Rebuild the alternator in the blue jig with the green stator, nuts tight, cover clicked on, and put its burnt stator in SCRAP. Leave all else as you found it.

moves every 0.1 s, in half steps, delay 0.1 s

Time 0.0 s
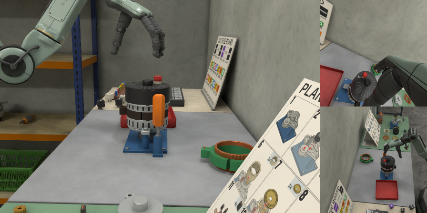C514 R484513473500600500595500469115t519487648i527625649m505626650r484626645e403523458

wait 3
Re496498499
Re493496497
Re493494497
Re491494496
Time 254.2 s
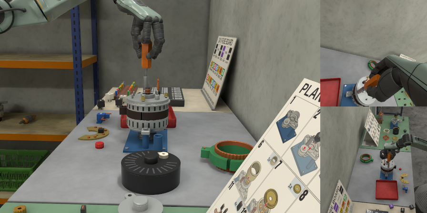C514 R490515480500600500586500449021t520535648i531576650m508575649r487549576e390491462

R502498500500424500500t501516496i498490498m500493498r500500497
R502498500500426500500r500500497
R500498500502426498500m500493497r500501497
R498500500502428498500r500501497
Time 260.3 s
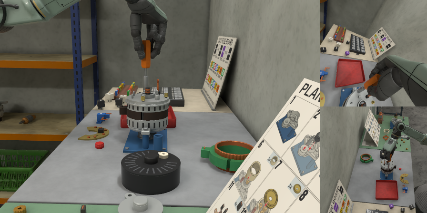C514 R490515480501600500554500584019t519537648i531576650m508573649r486551569e398489448

R500500500500416502500m500501500
R502500500500440500500t500499500i500501500m500501500
R500498500502474500500t500499500i500502500m500502500
R498500500500518502500t500494500i500506500m500507500r500500501
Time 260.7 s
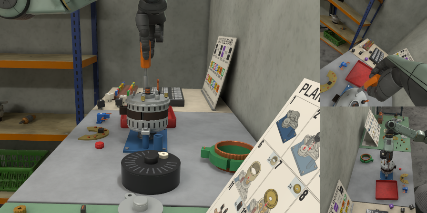C514 R491515480501600500500500600022t520535648i531578650m508575649r487550570e412481448

R498500500500558502500r500499505
R498500500500578500500t500496500i500503500m500505501r500499507
R498498500500582498500r500499506
R500500502500582498500i500499500r500500504
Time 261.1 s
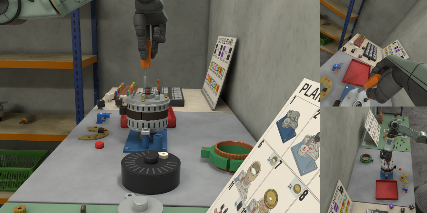C514 R490515480499600500534500594034t519530648i531584650m508582649r487549575e404486448

R502500502500582500500
R500500500500578500500
R500500500498574498500r500500501
R500500502498574498500
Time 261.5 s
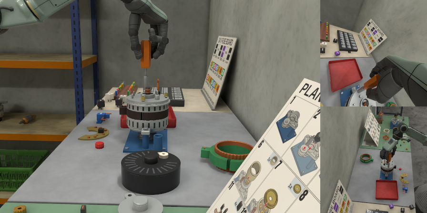C514 R490515480499600500582501558034t519529648i531583650m508582650r487549579e391492450

R500498502498572498500
R500498502498572500500
R500500502500572500500
R502500500500572500500
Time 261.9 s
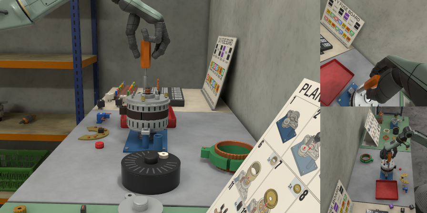C514 R490515480500600500600500506034t519529648i531583650m508582650r487548580e385494454

R502500500498576500500
R500500502498578500500i500499500
R500500502498580500500t500503500i500495500m500496500
R500500502498582502500t500507500i500494500m500493500
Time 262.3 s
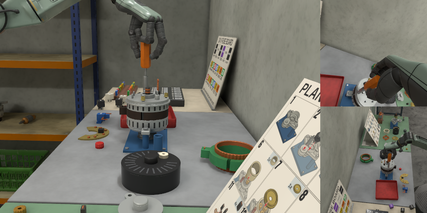C514 R490515479501600501587500451034t519529648i531583650m508582650r487548580e388492460

R502498502498562502500t500510500i500494500m500495500
R502498502500530502500t500504500i500494500m500495500
R500500500500488502500i499497499m500499499
R498500498500446502500t501507498i498493498m500497499r500500497
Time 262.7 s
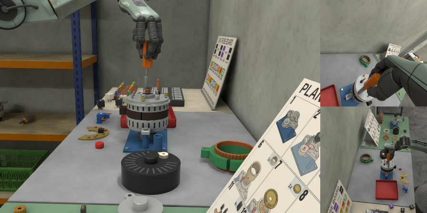C514 R491515480500600500558500418022t519536649i532577651m508576650r487548580e396488467

R498500498500422500500t502515495i498492497m500495497r500500496
R498500500500418498500t502517495i499491497m500494498
R500500500500420498500t502517495i499489497m500494498r500500497
R500500500500424500500i499488497r500500497
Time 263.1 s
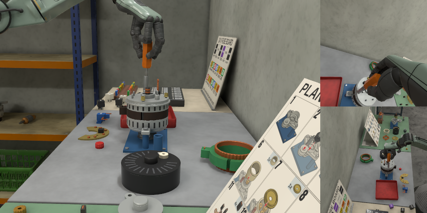C514 R490515480500600500590500456019t520537648i531577650m508573648r487549576e388492460

R500500500500426500500r500500497
R500500500502428500500r500501497
R500500500502426500500r500501497
R500500500502426500500
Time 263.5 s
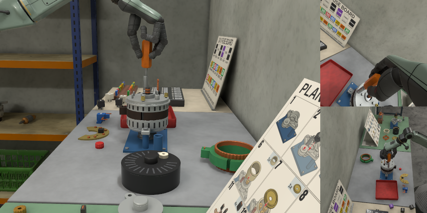C514 R490515480500600499599500510019t519537648i531576650m508572649r487549572e385494454

R500500498502426500500r500501497
R500500498500426500500
R500500500500424500500
R500500500502422500500r500501499
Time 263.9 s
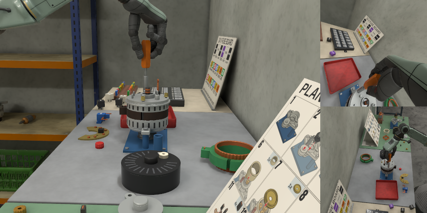C514 R490515480500600499579500562019t519536648i531576650m508572649r487550569e391492450

R500500498502420502500
R500500498500418502500t501509498i499494498m500497499
R500500500500416500500t500501500i500499500m500499500r500499500
R500500500500432500500t500499500i500501500m500501500
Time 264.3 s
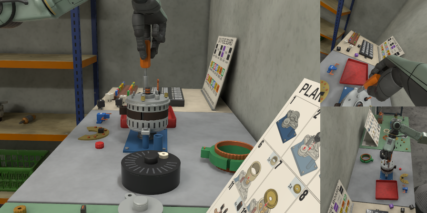C514 R490515480500600500530500595019t519536648i531576650m508572649r486551568e405486448

R500500500500464502500
Ri500501500m500502500
Rt500499500i500501500
Rt500496500i500505500m500505500
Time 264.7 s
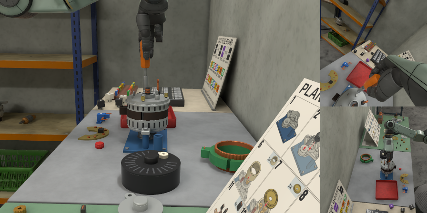C514 R490515480500600500498500600022t519534649i532577650m508574649r487550568e413480448

Rt500494500i499507500m500507501r500499505
Rt500496500i499505500m500507501r500498507
Rt500499500i500501500r500499509
hold
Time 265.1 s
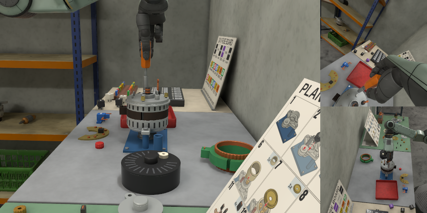C514 R490515480500600500498500600034t519529649i531584650m508581649r487549572e413480448

R500498500m500501500r500500504
hold
hold
R500500500500532500500r500500501
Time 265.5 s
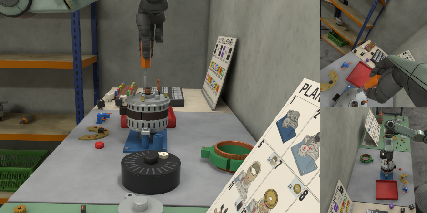C514 R490515480500600500498500600034t519530649i531583650m508583650r487548579e413480448

R500500500500564500500
R498500500500576500500
R498500500500578498500
R498500500500580498500
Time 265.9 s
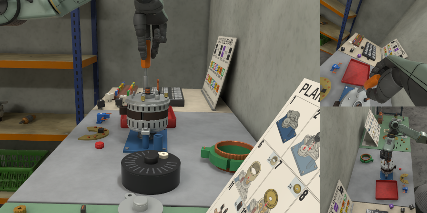C514 R490515480499600500536500593034t519530649i531583650m508583650r487548580e404486448

R500500502500580500500
R502500502500576500500
R500500502498572498500
R498500500498572498500
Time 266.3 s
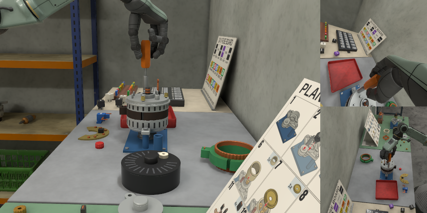C514 R490515480499600501582500557034t519530649i531583650m508583650r487548580e390492450

R500500500498572500500
R500500502498572500500
R500502502500572500500
R502502502500572500500
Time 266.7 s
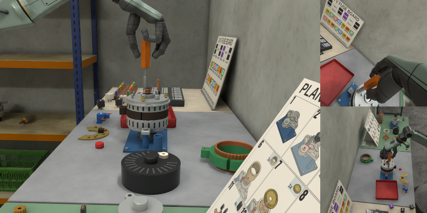C514 R490515480500600500600500505034t519530649i531583650m508583650r487548580e385494454

R502500500498574500500
R500500500498576500500t500502500i499496499m500498500
R500500502498576502500t500506500i499493499m500494500
R500500502498566502500t500509500i500494500m500491500
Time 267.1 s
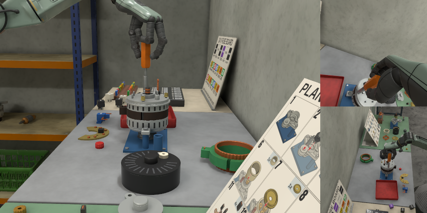C514 R490515479501600501587500451033t519530649i531582650m508582650r487548580e388492460

R500500502498538502500t500504500i500496500m500495500
R500500500500502502500t500498500i500501500m500495500
R498500500500460502500t501505499i499497499m500499499r500500499
R498500500500430500500t502513497i499494498m500497498r500500496
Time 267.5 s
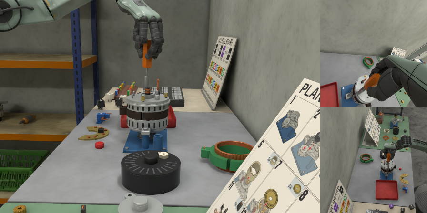C514 R491515480500600500569500428024t519534649i531578650m508575650r487548580e393489464

R498500500500422500500t502519495i499491498m500495497
R500500500500424500500t501516495r500500496
R502500500500424500500t501516495i499489497m500493497r500500497
R500500500500426498500m499493498r500500497
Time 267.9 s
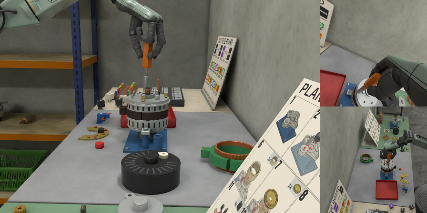C514 R490515480499600500597500474019t520538648i531578650m508574649r487548576e386493457

R498500498502426498500r500501497
R498500498502426500500r500501497
R500500498500428500500
R502500500500428500500r500501497
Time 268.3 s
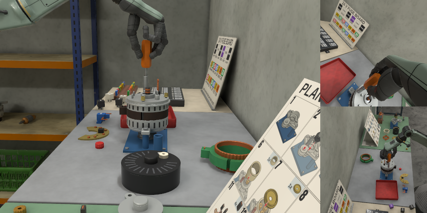C514 R490515480500600500596500529019t520537648i531577650m507573649r487549571e386493452

R502500500502424500500
R500500500502422500500t500515496m500495498r500501498
R500500500500420502500t500507498i499495499m500498499r500500501
R500500498500420502500t501500500i500501500m499500500
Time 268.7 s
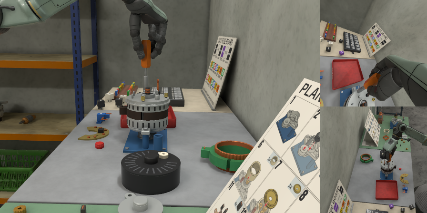C514 R490515480501600500565500576019t520537648i531577650m507572649r487550568e395490449

R500500498502420502500t500499500m500501500
R500500500502420502500i500501500
R500498500500442500500i500501500m500501500
R500498500500474500500t500499500i500502500m500502500
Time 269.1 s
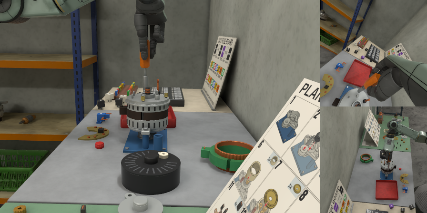C514 R490515480500600500510500600022t520535649i531579650m507573649r487550570e410482447

R500500500500512500500t500495500i500505500m500507500r500499501
R498500500500550500500m501508501r500498505
R498500500500572500500t500496500i500502500r500499507
R498498500500580500500i500499500r500499507
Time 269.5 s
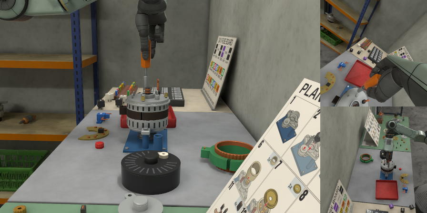C514 R491515480500600500516500599031t520531649i531583650m507580649r487549572e409483447

R500500502500580500500m500501500
R500500502500580500500m500501500r500500502
R500500502500578498500r500500501
R500500500500574498500r500500501
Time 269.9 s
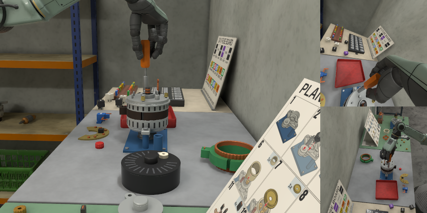C514 R490515480499600500569501572034t520530649i531583650m508582650r487548579e394491449

R500500500498572500500
R500500500498572500500
R502500502498572498500
R500500502498572498500
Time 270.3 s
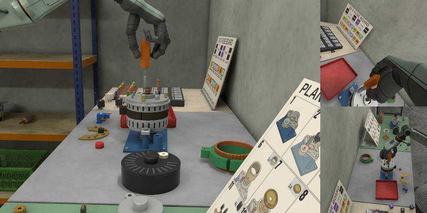C514 R490515479499600500597501525034t520530649i531583650m508583650r487548579e386493452

R500500502500572500500
R500500502500574500500
R502500500498576500500t500501500i500498500m500499500
R502500500498576502500t500504500i500495500m500495500
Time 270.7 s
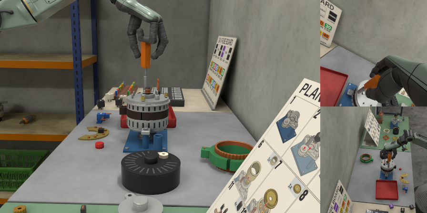C514 R490515480500600501595500470034t520530649i531582650m508583650r487548579e386493457

R502498502498574502500t500508500i500495500m500492500
R500498502498552502500t500504500i500495500m500495500
Rt500501500i499499500m500495500
R500500500500474500500t500504499i499497499m500498499
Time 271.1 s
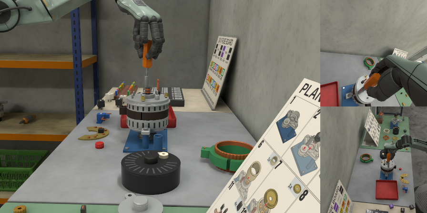C514 R490515480500600500569500427024t519535649i531578650m508576650r487548579e393489465

R500500500500438500500t501512497i499494498m500496498r500500497
R498500498500424500500t502518495i499491497m500494497r500500496
R498500500500422500500t502516495
R500498500500424500500t501515496i499489498m500494498r500500497
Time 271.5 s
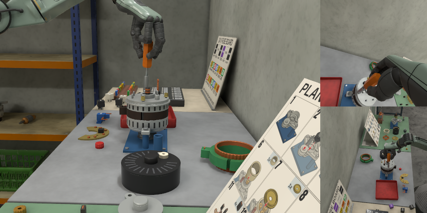C514 R490515480500600500590500455019t520537648i531577650m508573649r487548577e388492460

R500498500500426500500r500500497
R500500500502428500500i498489497r500500497
R500500498502426500500i498490497m499495498r500501497
R500500498500426498500t501516495r500501497
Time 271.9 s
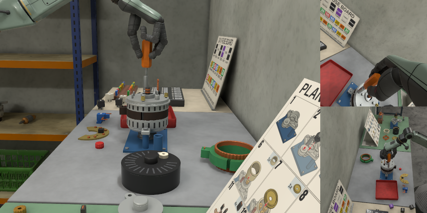C514 R490515480499600500600501510019t520537648i531576650m508572649r487548573e385494454

R500500498500428498500
R500500500502426500500r500501497
R500500500502422502500
R500500498500420502500
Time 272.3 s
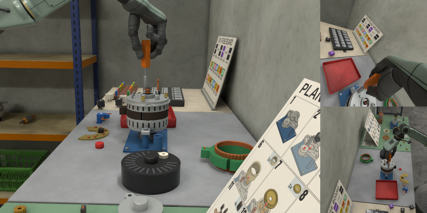C514 R490515480500600500579500561019t520537648i531577650m508572649r487549570e390492450

R500500498500420500500r500502499
R502500498500420500500t501510497i499494498m500497498r500501499
R500500498500420502500t500502500i500498500m500499500r500499500
R500498500500430502500t500499500i500501500m500501500
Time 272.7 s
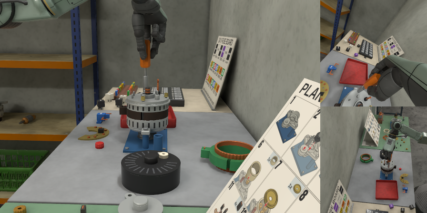C514 R490515480501600500531500595019t520537648i531577650m508572649r487551568e404486448

R500498500502460502500r500499501
Ri500501500m500501500
R498500498500498500500t500500499i500501500m500502500
Rt500497500i500504500m500504500
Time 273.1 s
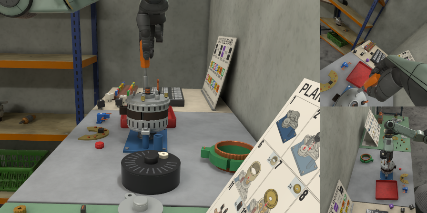C514 R491515480500600500499500600022t520535648i531578650m508573649r487550568e413480448

R500500500t500494500i500506499m500508500r500499504
Ri500504500m500507501r500499507
Rt500498500i500501500r500499507
Rr500500506
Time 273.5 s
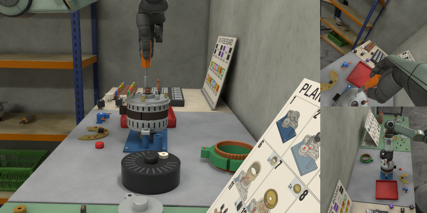C514 R490515480500600500498500600033t519530648i531584650m508581649r487549572e413480447

Rm500501500r500500504
Rr500500503
hold
hold
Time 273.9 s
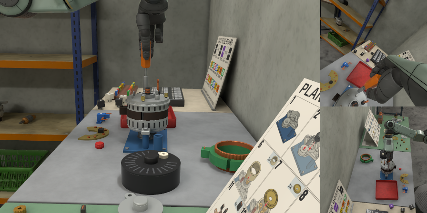C514 R490515480500600500499500600034t519530648i531583650m508582650r487548579e413480448

hold
hold
hold
hold
